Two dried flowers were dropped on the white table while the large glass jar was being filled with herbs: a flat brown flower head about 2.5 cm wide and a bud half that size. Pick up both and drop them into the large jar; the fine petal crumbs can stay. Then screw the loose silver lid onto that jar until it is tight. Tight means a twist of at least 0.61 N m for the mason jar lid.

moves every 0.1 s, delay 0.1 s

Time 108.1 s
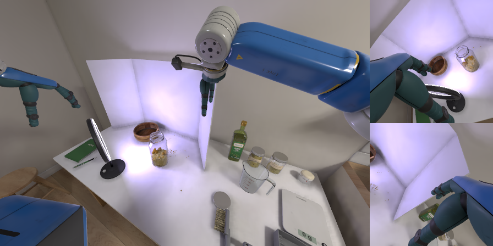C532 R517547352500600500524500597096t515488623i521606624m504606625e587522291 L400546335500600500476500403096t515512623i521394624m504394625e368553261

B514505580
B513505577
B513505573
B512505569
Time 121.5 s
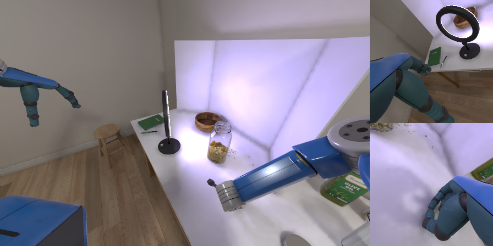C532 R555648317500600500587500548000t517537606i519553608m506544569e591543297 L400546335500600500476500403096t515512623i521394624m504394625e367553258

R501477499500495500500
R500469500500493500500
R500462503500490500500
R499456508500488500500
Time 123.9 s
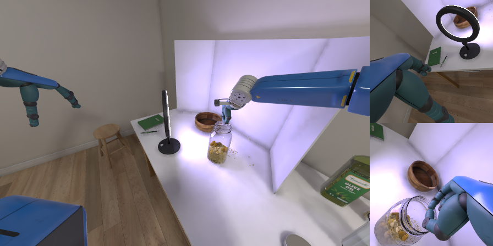C532 R546583380500600500507500600000t517537606i519553608m506544569e592516288 L400546335500600500476500403096t515512623i521394624m504394625e367553258

R501508498
hold
hold
hold
Rt500501500
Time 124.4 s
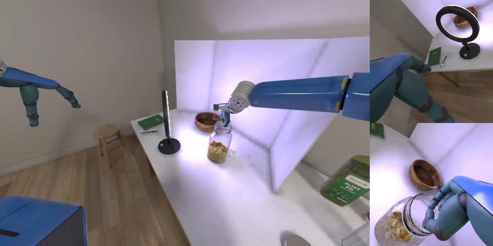C532 R546586381500600500507500600000t517537606i519553608m506544569e592518289 L400546335500600500476500403096t515512623i521394624m504394625e367553258

Rt499500500i500499500
Rt500498500i500502500
Rt500495500i499505500
Rt500489500i498514500m500500501
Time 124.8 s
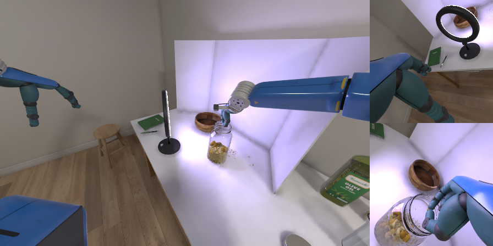C532 R546586381500600500507500600000t517536606i519553608m506544569e592518289 L400546335500600500476500403096t515512623i521394624m504394625e367553258

Rt500492501m500500502
Rt500496500m500499503
Rm500500504
hold
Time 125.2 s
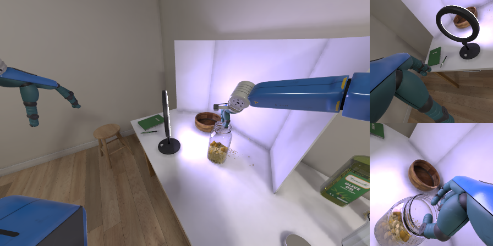C532 R546586381500600500507500600012t517527606i517566608m506543571e592518289 L400546335500600500476500403096t515512623i521394624m504394625e367553258

Rm500501502
hold
Rm500500501
hold
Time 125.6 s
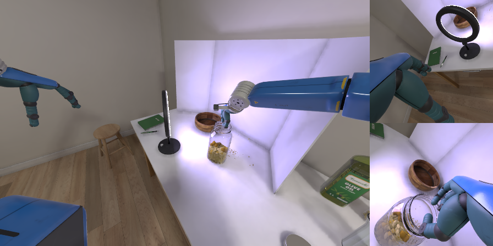C532 R546586381500600500507500600013t517528606i517567608m506544574e592518289 L400546335500600500476500403096t515512623i521394624m504394625e367553258

hold
R502487497500500501500t500497500i500503499
R504476493501500502500
R510473479502501504500i500502500e516483479
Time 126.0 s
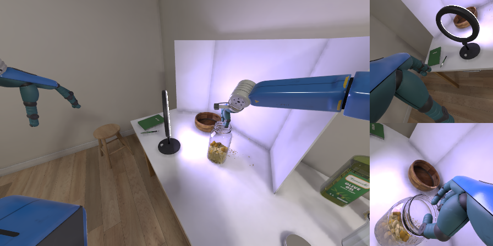C532 R546584380499600500507500600014t517526606i517568607m506543574e592518289 L400546335500600500476500403096t515512623i521394624m504394625e367553258

R516481464503501504500
R522487452503501504500
R524489446503501505500
R524488444502502505500
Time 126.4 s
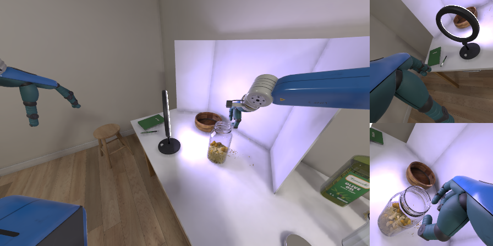C532 R552577367494600504509496600016t517525606i517569608m506543574e602511278 L400546335500600500476500403096t515512623i521394624m504394625e367553258

R522483445502502505500
R520478446502501504500
R518473447503501505500e526498444
R517471448503501505500
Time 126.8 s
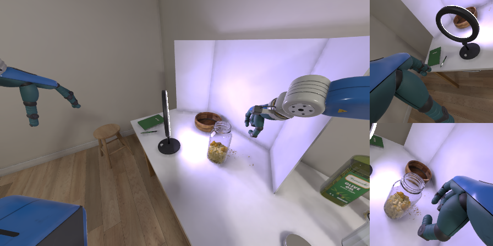C532 R560571346488599508511493599016t517525606i517569608m506543574e616510257 L400546335500600500476500403096t515512623i521394624m504394625e367553258

R518472449502501505500
R522480449502501504500
R527490449502501504500
R532506453502501505500 L501498499
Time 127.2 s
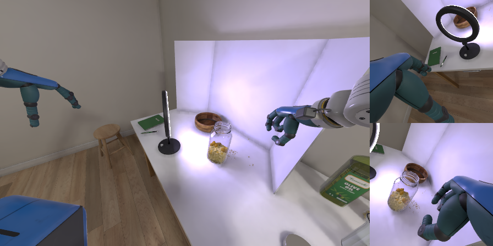C532 R568562327482597513513489599016t517525606i517569608m506543574e625513234 L400546335500600500476500403096t515512623i521394624m504394625e367554258

R535521459502501505500
R536535467502502505500
R534542474503502504500
R533546478503501505500e495530455
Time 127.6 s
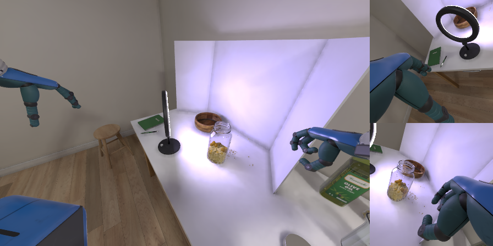C532 R580571313476596517516487598016t517525606i517569608m506543574e630527211 L399546335500600500476500403096t515512623i521394624m504394625e367554258

R532545479503501504500
R533545479503501505500
R533545479503502504500
R533546484503502504500
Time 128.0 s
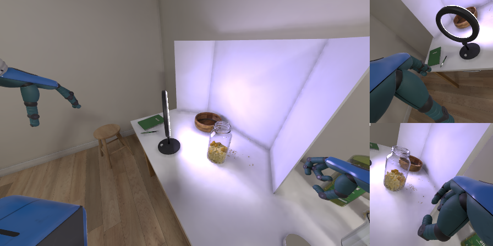C532 R593589306470593521518484597016t517525606i517569608m506543574e627537194 L399546335500600500476500403096t515512623i521394624m504394625e367553258

R533546493502502504500
R532543510501502504500
R530538527499503504500
R525531541498503503500
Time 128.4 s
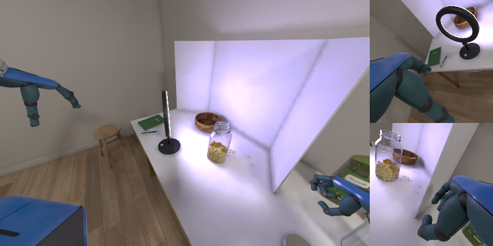C532 R605606306465591524522483596017t517525606i517569608m506543574e627536193 L400546335500600500476500403096t515512623i521394624m504394625e367553259

R521526548498503503500e517490569
R519522551499503503500e512499565
R518521551499504503500e508508561
R519519550499504502500e505518552
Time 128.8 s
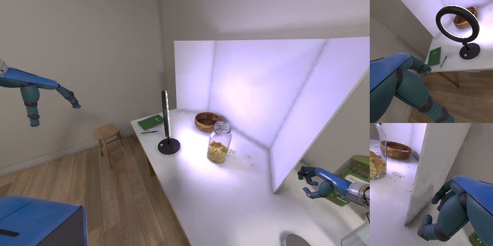C532 R612618324462590523526487596017t517525606i517569608m506543574e633533218 L399546335500600500476500403096t515512623i521394624m504394625e367553258

R519518548498504502500e505528543
R517517542498503503500
R515514537499503503500
R512511529e500529522
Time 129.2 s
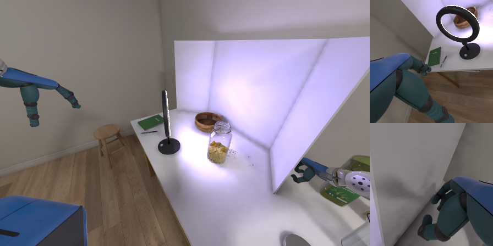C532 R618626342460589522531490595017t517525606i517569608m506543574e635542236 L399546335500600500476500403096t515512623i521394624m504394625e367554258

R509507522500502501500e499522517
R505504512e499513510
Re499504505
hold
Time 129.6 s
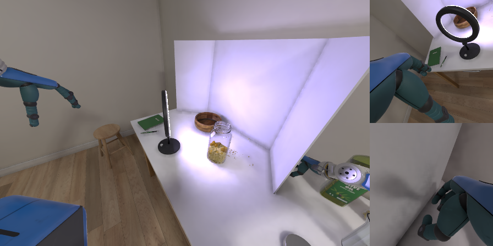C532 R621629350459588522533492594017t517525606i517569608m506543574e634551243 L399546335500600500476500403096t515512623i521394624m504394625e367553258

hold
hold
hold
hold
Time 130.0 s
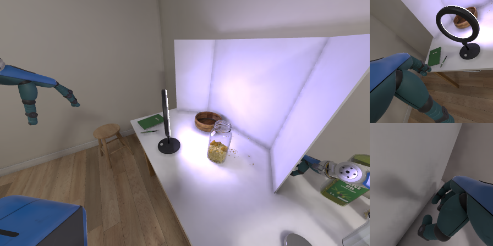C532 R621627350459588523533491594017t517525606i517569608m506543574e634550243 L399544335500600500476500403096t515512623i521394624m504394625e367553259

hold
R499499499
hold
hold
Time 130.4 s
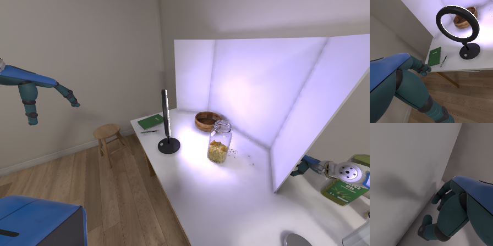C532 R621628350459588523533491594017t517525606i517569608m506543574e634550243 L399544335500600500476500403096t515512623i521394624m504394625e367553258

hold
hold
hold
hold
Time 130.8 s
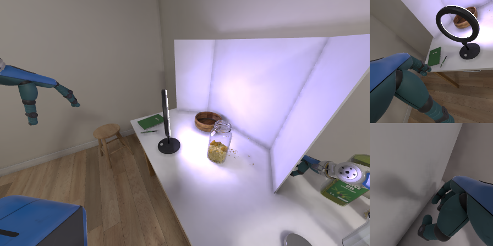C532 R621628350459588523533491594017t517525606i517569608m506543574e634550243 L399545335500600500476500403096t515512623i521394624m504394625e367553258

hold
hold
hold
hold
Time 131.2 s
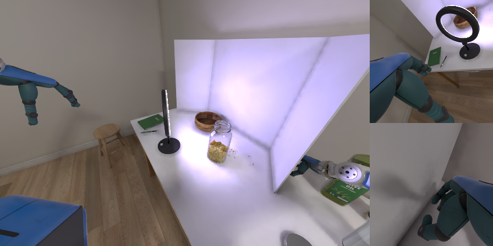C532 R621628350459588523533491594017t517525606i517569608m506543574e634550243 L399545335500600500476500403096t515512623i521394624m504394625e367553258

R501499500
R501500501500501500500
R502503503500503499500
R504504506501504499500
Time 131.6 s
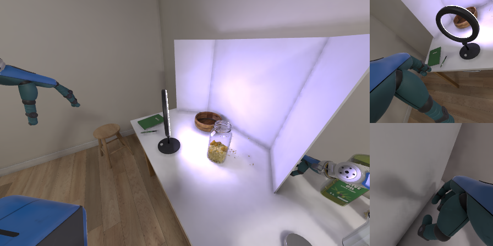C532 R621628351459588523534491594017t517525606i517569608m506543574e634550243 L399544335500600500476500403096t515512623i521394624m504394625e367553259

R505505509501505499500
R506505511502505498500e496495517
R505503513503505498500e495492519
R505501513504503499500e492493520
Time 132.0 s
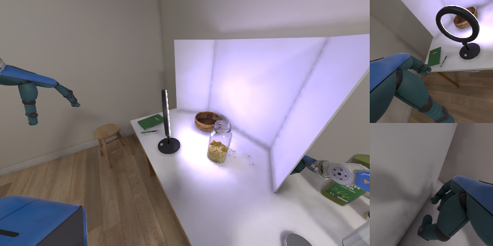C532 R623630355462589527539489591017t517525606i517569608m506543574e633548248 L399544335500600500476500403096t515512623i521394624m504394625e367553258

R504497513504502499500e491488521 Le501498499
R503495511503500500500
R501493509502498500500e484476528
R501492505501496501500e486478524
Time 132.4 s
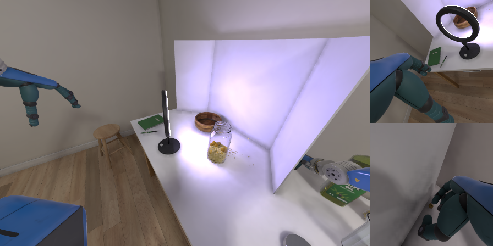C532 R624631360464587532541484590017t517525606i517569608m506543574e630546255 L399546335500600500476500403096t515512623i521394624m504394625e367553258

R501486503499494502500e483470525
R502487498496495502500e488479516
R502491496496496502500e490485513
R503492495496497501500e492488510
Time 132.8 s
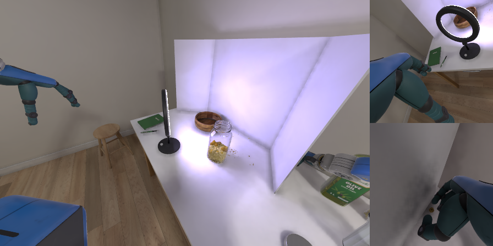C532 R625626361460587528535487593017t517525606i517569608m506543574e625536262 L399545335500600500476500403096t515512623i521394624m504394625e367553258

R503494496496498501500
R502495497497499500500
R501497498
hold
